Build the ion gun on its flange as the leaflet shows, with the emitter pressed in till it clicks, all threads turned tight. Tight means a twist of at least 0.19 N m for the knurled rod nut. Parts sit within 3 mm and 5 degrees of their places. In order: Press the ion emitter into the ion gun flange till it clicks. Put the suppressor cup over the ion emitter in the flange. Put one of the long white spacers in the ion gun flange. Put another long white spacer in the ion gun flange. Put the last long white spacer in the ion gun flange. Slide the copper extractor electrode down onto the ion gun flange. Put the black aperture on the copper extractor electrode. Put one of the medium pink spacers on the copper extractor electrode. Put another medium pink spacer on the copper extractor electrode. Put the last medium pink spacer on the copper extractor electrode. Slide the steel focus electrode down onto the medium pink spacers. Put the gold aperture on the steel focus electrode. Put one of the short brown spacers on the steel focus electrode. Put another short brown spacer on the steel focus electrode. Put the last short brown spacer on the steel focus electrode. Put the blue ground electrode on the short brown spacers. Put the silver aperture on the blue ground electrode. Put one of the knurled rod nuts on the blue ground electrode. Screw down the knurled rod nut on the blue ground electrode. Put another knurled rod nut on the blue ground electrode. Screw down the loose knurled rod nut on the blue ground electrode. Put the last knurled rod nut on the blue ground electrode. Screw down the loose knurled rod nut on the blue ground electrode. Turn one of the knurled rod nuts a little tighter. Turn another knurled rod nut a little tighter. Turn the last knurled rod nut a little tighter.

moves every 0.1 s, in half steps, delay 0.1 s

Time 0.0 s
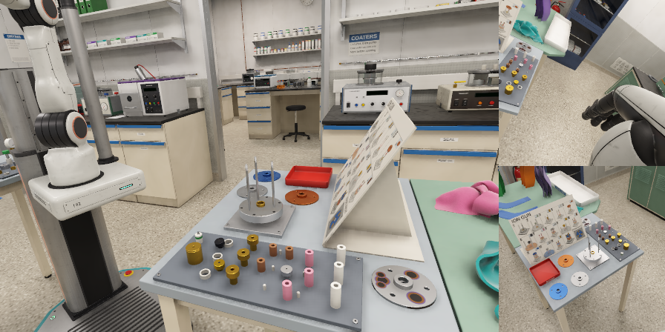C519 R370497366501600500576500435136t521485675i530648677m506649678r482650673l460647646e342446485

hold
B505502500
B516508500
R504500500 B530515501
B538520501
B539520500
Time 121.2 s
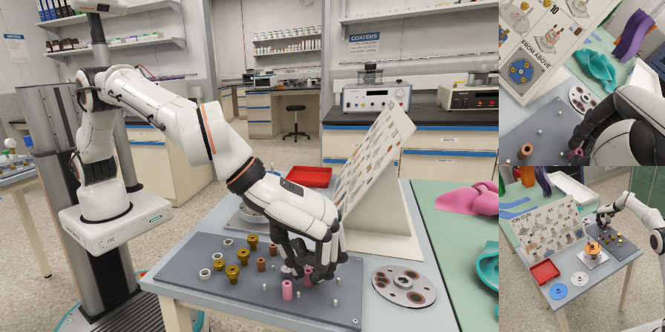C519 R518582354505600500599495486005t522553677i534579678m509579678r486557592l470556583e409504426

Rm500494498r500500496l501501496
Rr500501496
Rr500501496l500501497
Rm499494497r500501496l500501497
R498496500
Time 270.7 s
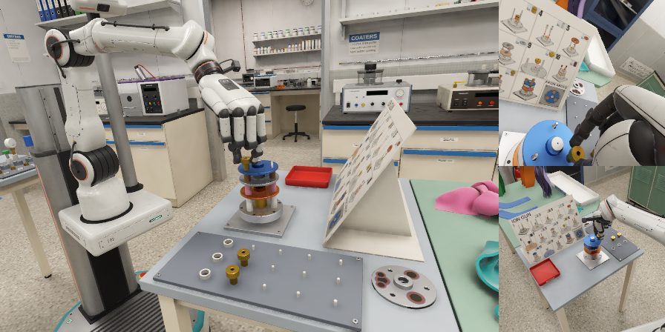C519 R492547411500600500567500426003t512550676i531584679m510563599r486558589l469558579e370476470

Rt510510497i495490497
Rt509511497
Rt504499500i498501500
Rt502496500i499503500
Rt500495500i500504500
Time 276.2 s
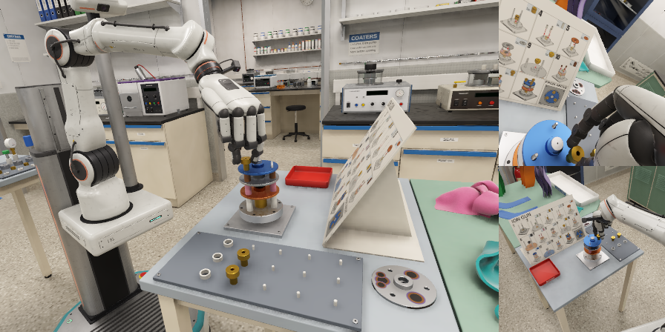C519 R492547411500600500567500426000t507553676i536581679m510563599r486558589l469558579e370476470

Rt512506498i493493497
Rt513507497i493492496
Rt513509497i494490496
Rt511510496i496489496
Ri497489497
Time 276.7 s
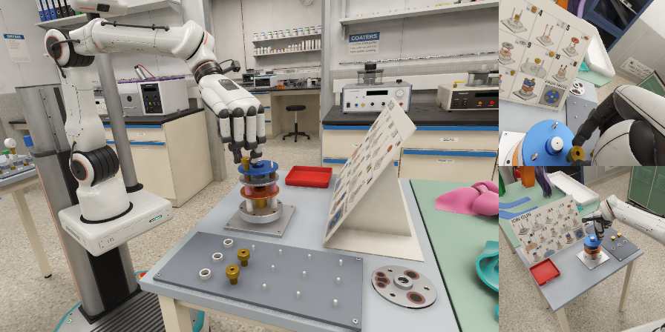C519 R492547411500600500567500426006t517548676i527586679m510563599r486558589l469558579e370476470

Rt503499500i497500500
Rt501496500i499503500
Rt500495500i500504500
Rt497497499i504503499
Rt490500500i510499500
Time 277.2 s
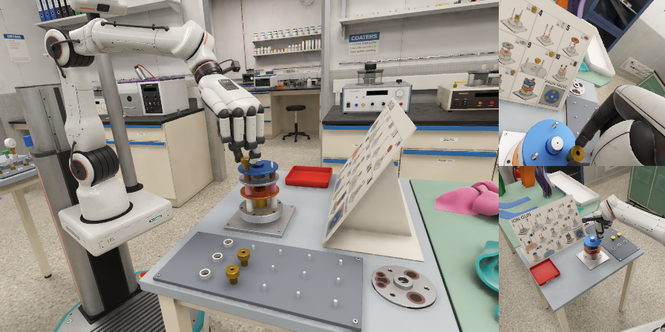C519 R492547411500600500567500426011t521543676i522589679m510563599r486558589l469558579e370476470

Rt485505500i514495500
Rt485508500i513492500
Rt492509500i506492499
Rt501510499i499491498
Rt508511499i495489498
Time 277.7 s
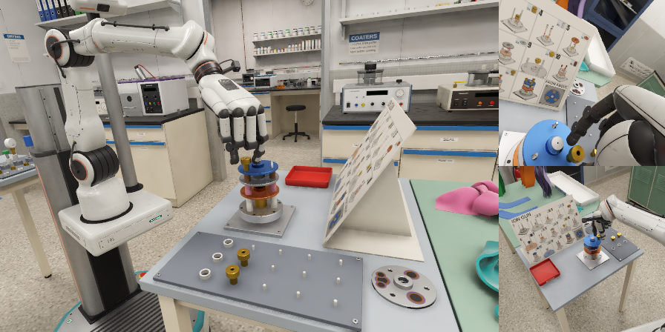C519 R492547411500600500567500426002t503549676i539582678m510563599r486558589l469558579e370476470

Rt509510499i494489498
Rt509505500i495493498
Rt510505499
Rt511505498i495494496
Rt511506498i494493496
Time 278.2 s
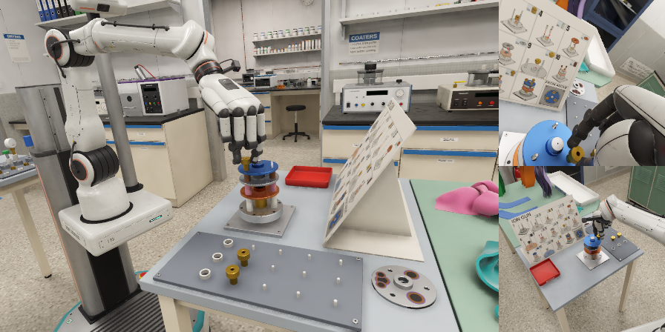C519 R492547411500600500567500426000t508553676i535580679m510563599r486558589l469558579e370476470

Rt512506497i493493496
Rt512507498i494492497
Rt512509497i495490497
Ri496489497
Rt509511497
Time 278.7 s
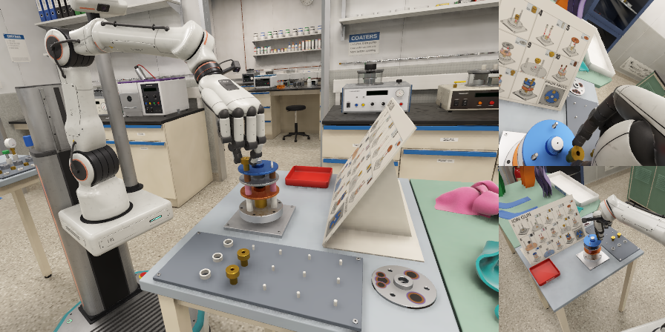C519 R492547411500600500567500426006t516547676i526586679m510563599r486558589l469558579e370476470

Rt503498499i498502499
Rt502495499i499504499
Rt499496500i501504500
Rt493499500i507501500
Rt486504500i513497500
